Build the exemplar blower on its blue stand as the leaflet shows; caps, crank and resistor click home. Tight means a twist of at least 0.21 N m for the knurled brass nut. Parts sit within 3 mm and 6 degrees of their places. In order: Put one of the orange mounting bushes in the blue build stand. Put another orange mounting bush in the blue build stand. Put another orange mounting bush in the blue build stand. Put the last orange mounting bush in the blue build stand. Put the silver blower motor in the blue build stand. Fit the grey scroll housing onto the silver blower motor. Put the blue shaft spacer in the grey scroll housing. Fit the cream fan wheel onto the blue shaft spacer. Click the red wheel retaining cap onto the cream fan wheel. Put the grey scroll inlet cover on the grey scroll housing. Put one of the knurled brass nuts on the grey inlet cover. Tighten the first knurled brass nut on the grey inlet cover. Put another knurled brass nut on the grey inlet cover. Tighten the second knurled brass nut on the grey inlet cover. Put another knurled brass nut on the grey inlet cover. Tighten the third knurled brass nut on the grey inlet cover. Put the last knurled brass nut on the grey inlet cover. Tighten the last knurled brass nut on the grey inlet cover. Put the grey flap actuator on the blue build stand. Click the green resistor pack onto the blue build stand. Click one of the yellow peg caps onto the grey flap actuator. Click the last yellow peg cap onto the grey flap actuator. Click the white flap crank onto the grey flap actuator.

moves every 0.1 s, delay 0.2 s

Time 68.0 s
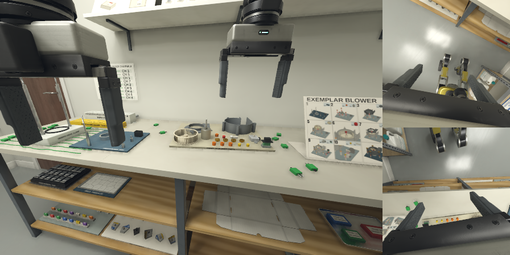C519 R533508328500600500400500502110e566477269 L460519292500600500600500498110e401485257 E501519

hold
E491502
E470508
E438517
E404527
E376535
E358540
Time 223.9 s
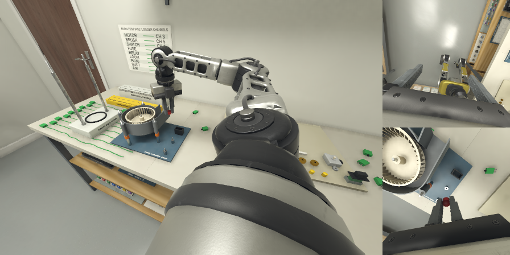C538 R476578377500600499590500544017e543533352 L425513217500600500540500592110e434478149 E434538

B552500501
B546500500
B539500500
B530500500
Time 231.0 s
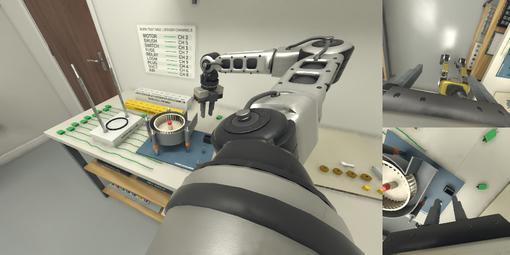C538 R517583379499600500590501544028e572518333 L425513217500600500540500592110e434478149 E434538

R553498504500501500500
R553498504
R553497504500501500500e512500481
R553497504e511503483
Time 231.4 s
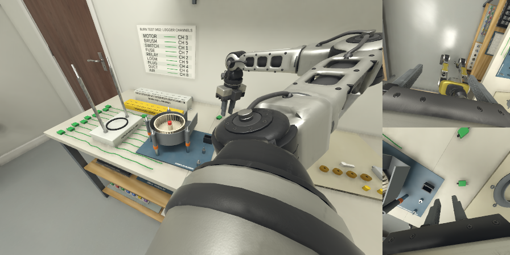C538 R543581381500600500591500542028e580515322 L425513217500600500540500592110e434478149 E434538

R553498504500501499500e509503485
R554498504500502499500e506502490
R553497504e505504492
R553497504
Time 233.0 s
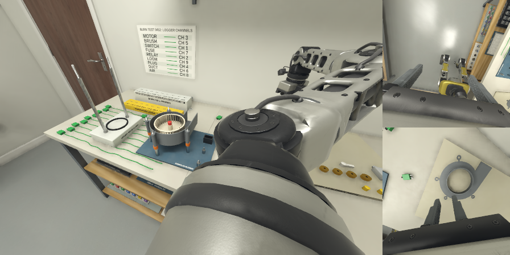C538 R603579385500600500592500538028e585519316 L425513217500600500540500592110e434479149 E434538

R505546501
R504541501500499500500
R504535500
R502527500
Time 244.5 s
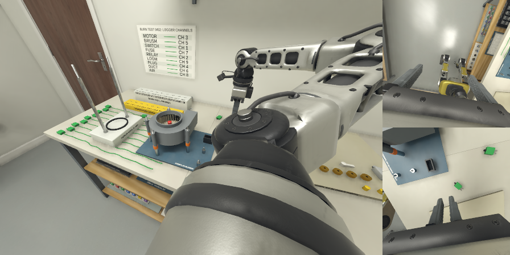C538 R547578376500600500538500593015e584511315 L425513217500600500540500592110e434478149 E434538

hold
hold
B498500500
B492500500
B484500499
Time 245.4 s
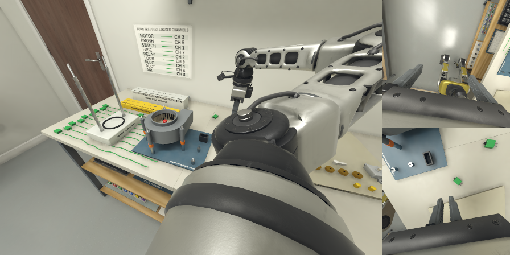C538 R547578375500600500538500593015e582511315 L425513217500600500540500592110e432478149 E434538

B446500498
B440500498
B436500498
B432500497
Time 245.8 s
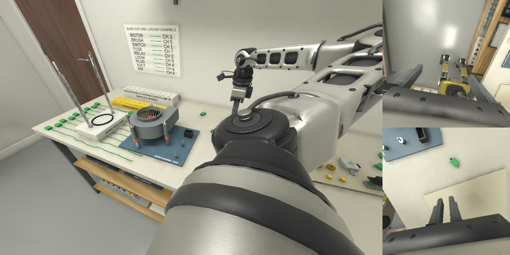C538 R547578376500600500538500593015e581511316 L425513217500600500540500592110e431478150 E434538

B430500497
B428501497
B428501498
B429500498
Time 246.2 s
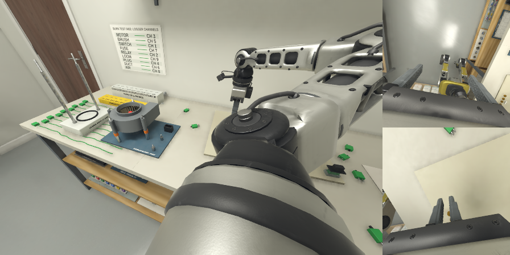C538 R547578376500600500538500593015e580511316 L425513217500600500540500592110e430478150 E434538

B430500498
B433500497
B436500497
B441500498
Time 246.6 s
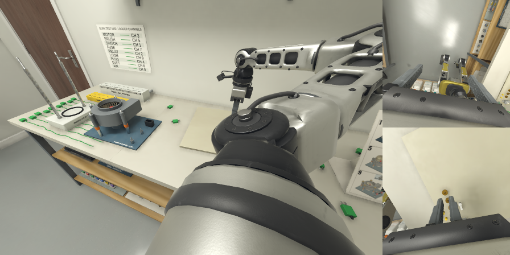C538 R547578376500600500538500593015e580511316 L425513217500600500540500592110e430478150 E434538

B446500498
B453500498
B460500499
B468500499
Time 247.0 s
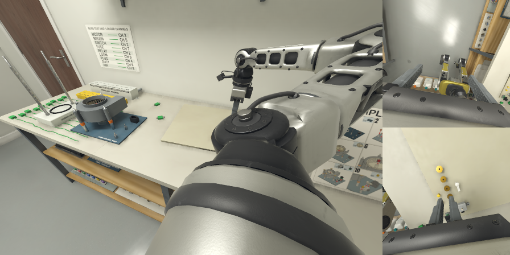C538 R547578376500600500538500593015e581511316 L425513217500600500540500592110e431478150 E434538

B476500499
B484500499
hold
hold
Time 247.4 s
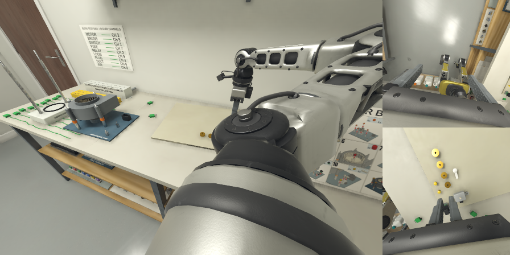C538 R547578376500600500538500593015e583511315 L425513217500600500540500592110e433478149 E434538

hold
hold
hold
hold
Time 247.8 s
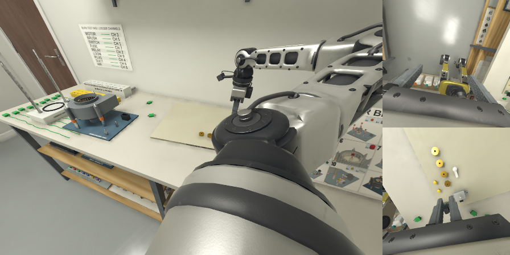C538 R547578376500600500538500593015e584511315 L425513217500600500540500592110e434478149 E434538

hold
R500520501500500500529
R500540503
R499549504500499500500
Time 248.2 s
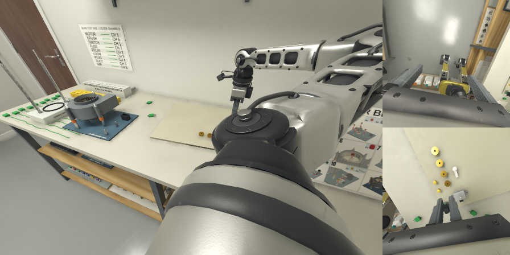C538 R547579376500600500538500593020e584511315 L425513217500600500540500592110e434478149 E434538

R499547504
R499542503500499500500e494514515
R500537502e495515513
R500529501
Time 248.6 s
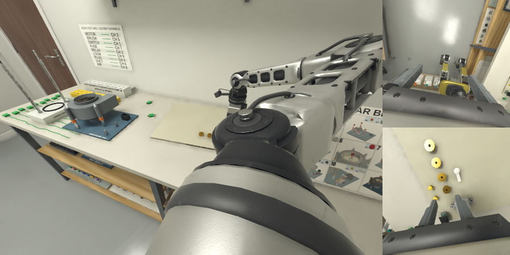C538 R546597377500600500537500593044e582515320 L425513217500600500540500592110e434478149 E434538

R500520500
R499509500
hold
hold
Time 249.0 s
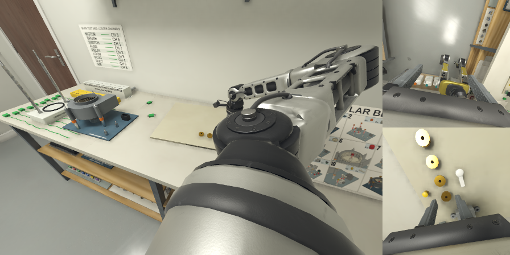C538 R546610377500600500537500593044e580520324 L425513217500600500540500592110e434478149 E434538

R499510501
R499520501
R499519501
R500511500
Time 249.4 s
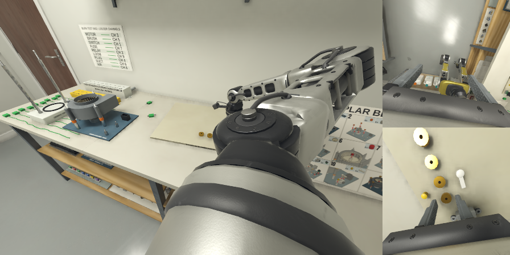C538 R546612378500600500537500593044e579520325 L425513217500600500540500592110e434478149 E434538

R500504500
R500501500
hold
hold
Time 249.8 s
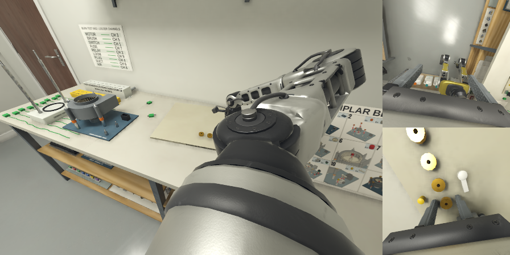C538 R546617378500600500537500593044e578522328 L425513217500600500540500592110e434478149 E434538

R500500500500500500460
R500500500500500500460
R500500500500500500460
R500500500500500500490
R500500500500500500490
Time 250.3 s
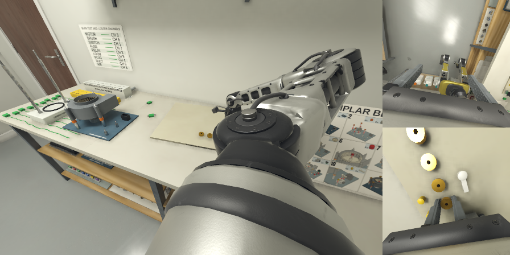C538 R546617378500600500537500593027e578522328 L425513217500600500540500592110e434478149 E434538

R500500500500500500490
R500497500
R499483500
R496469500500498500500e506492490
R483468499500491500500e503496495
R470475498500485500500
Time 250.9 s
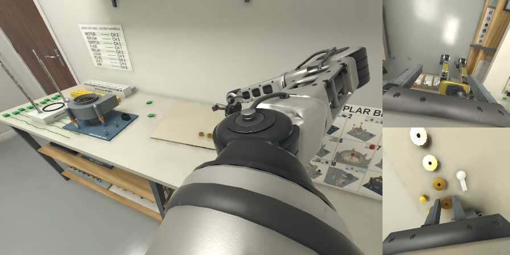C538 R546613378500600500536500593027e578521327 L425513217500600500540500592110e434478148 E434538

R462481498500482500500
R461484498499481500500
R461485498500481500500
R461486498500481500500
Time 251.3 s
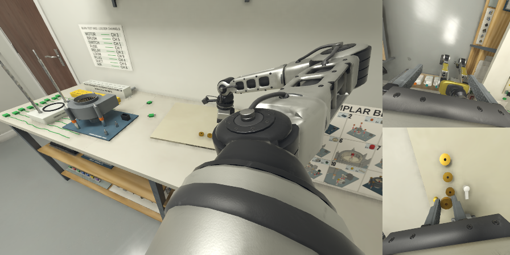C538 R533602377500600500515500599027e578519327 L425513217500600500540500592110e434478149 E434538

R462486498500481500500
R462485499500481500500e486511516
R462485499500481500500
R461485498500481501500
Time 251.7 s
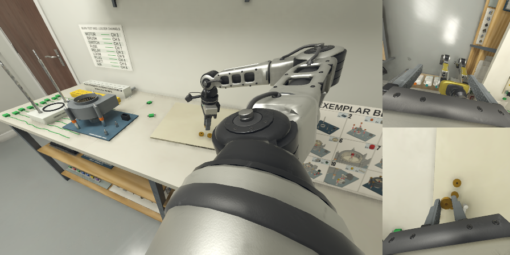C538 R517596376500600500487500599027e572521333 L425513217500600500540500592110e434478149 E434538

R462486498500481500500
R462485498500481500500
R462485498500482500500
R461485498500482500500
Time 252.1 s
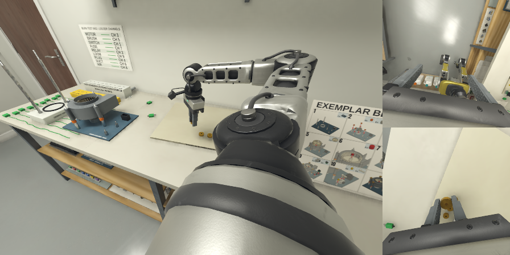C538 R500590376500600500460500592027e564525341 L425513217500600500540500592110e434478149 E434538

R461486499500481500500
R462486498500481500500
R464486498500482501500
R466486498500484501500
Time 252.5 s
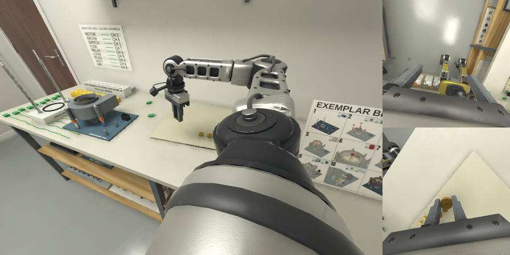C538 R486584375500600500439500579027e552530348 L425513217500600500540500592110e434478149 E434538

R473489499500487500500
R480493499500487500500
R489496500500474500500
R497499500500460500500
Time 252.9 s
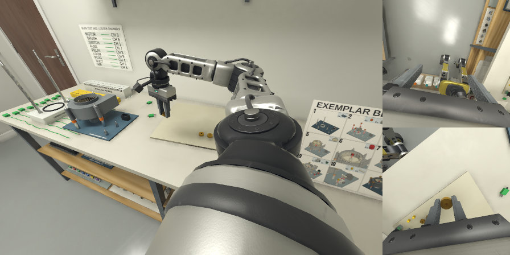C538 R472579374500600500422500563027e540533353 L425513217500600500540500592110e434478149 E434538

R500500500500453500500
R500500500500452500500
R500500500500451500500
R500500500500451500500
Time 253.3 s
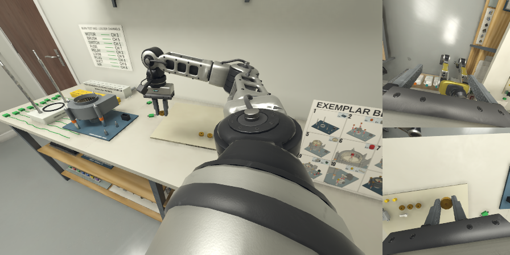C538 R469578374500600500400500508027e537534353 L425513217500600500540500592110e434478149 E434538

R500500500500451500500
R500500500500454500500
R500500500500471500500
R500500500500489500500
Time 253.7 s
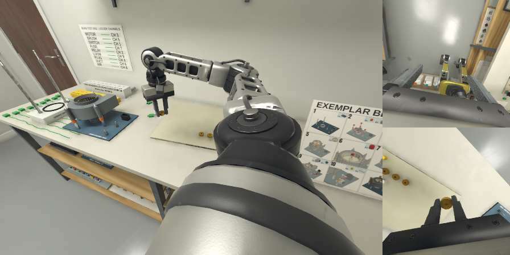C538 R469578374500600500414500448027e537534353 L425513217500600500540500592110e434478149 E434538

hold
hold
B501500500
B506500500
B514500501
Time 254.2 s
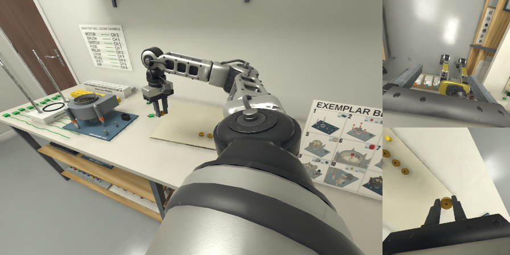C538 R469578374500600500431500428027e537534353 L425513217500600500540500592110e434478149 E434538

R499500500 B525500502
B535500503
B544500503
B552500504
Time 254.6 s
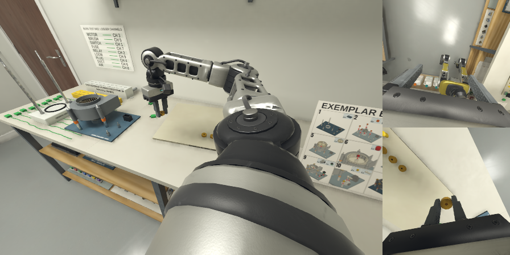C538 R469578374500600500431500428027e535534354 L425513217500600500540500592110e432479149 E434538

B558500504
B563500505
B567501505
B569501505
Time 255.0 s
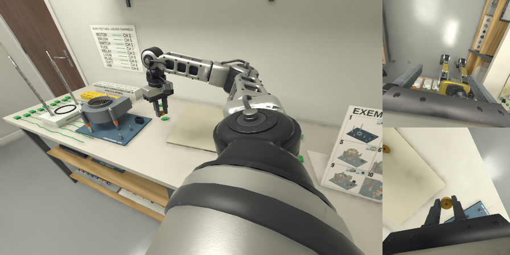C538 R469578374500600500431500428027e537534353 L425513217500600500540500592110e434478149 E434538

B570500505
B569500505
B566500505
B561500504
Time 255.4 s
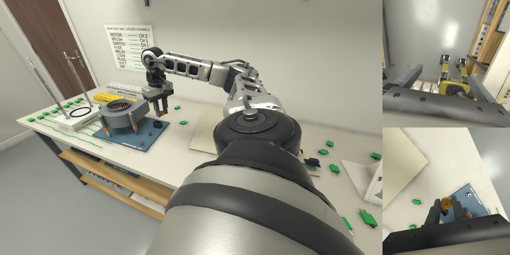C538 R469578374500600500431500428027e537534353 L425514217500600500540500592110e434479149 E434538

B555500504
B548501504
B540501503
B531500502
